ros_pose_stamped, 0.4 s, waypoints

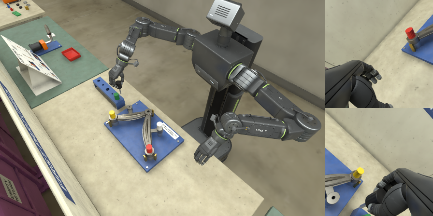R 566 -212 220, 0 0 -100, 99 16 0, 22, tips 13 21 104, 18 55 106, 4 56 106, -10 48 103, -23 50 92. L 439 348 180, 0 0 -100, -100 -1 0, 52, tips 13 -7 105, 18 -71 106, 3 -72 106, -10 -72 102, -23 -74 92. Base. Camera 804 594 991, -35 -53 -77, -84 55 -1
right_pose: {position: {x: 0.5661, y: -0.2123, z: 0.2203}, orientation: {x: 0.650, y: 0.760, z: 0.000, w: 0.001}}
right_gripper: {position: 0.0220}
right_thumb: {thumb_x: 0.0132, thumb_y: 0.0206, thumb_z: 0.1044}
right_index: {index_x: 0.0180, index_y: 0.0548, index_z: 0.1058}
right_middle: {middle_x: 0.0035, middle_y: 0.0557, middle_z: 0.1055}
right_ring: {ring_x: -0.0102, ring_y: 0.0482, ring_z: 0.1025}
right_little: {little_x: -0.0233, little_y: 0.0496, little_z: 0.0920}
left_pose: {position: {x: 0.4389, y: 0.3481, z: 0.1800}, orientation: {x: 0.710, y: -0.704, z: 0.001, w: 0.001}}
left_gripper: {position: 0.0524}
left_thumb: {thumb_x: 0.0126, thumb_y: -0.0065, thumb_z: 0.1045}
left_index: {index_x: 0.0179, index_y: -0.0713, index_z: 0.1056}
left_middle: {middle_x: 0.0031, middle_y: -0.0717, middle_z: 0.1057}
left_ring: {ring_x: -0.0104, ring_y: -0.0718, ring_z: 0.1023}
left_little: {little_x: -0.0234, little_y: -0.0740, little_z: 0.0916}
base: {forward: 0.0000, left: 0.0000, turn_left: 0.000}

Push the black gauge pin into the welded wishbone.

right_pose: {position: {x: 0.5551, y: -0.1507, z: 0.2042}, orientation: {x: 0.650, y: 0.760, z: 0.004, w: 0.000}}
right_gripper: {position: 0.0072}
right_thumb: {thumb_x: 0.0156, thumb_y: 0.0427, thumb_z: 0.0973}
right_index: {index_x: 0.0174, index_y: 0.0409, index_z: 0.1013}
right_middle: {middle_x: 0.0040, middle_y: 0.0477, middle_z: 0.1025}
right_ring: {ring_x: -0.0102, ring_y: 0.0489, ring_z: 0.1025}
right_little: {little_x: -0.0232, little_y: 0.0502, little_z: 0.0920}
left_pose: {position: {x: 0.4389, y: 0.3486, z: 0.1798}, orientation: {x: 0.710, y: -0.704, z: 0.002, w: 0.000}}
left_gripper: {position: 0.0525}
left_thumb: {thumb_x: 0.0127, thumb_y: -0.0072, thumb_z: 0.1045}
left_index: {index_x: 0.0179, index_y: -0.0721, index_z: 0.1055}
left_middle: {middle_x: 0.0032, middle_y: -0.0721, middle_z: 0.1056}
left_ring: {ring_x: -0.0104, ring_y: -0.0713, ring_z: 0.1023}
left_little: {little_x: -0.0235, little_y: -0.0737, little_z: 0.0913}
base: {forward: 0.0001, left: 0.0001, turn_left: 0.000}
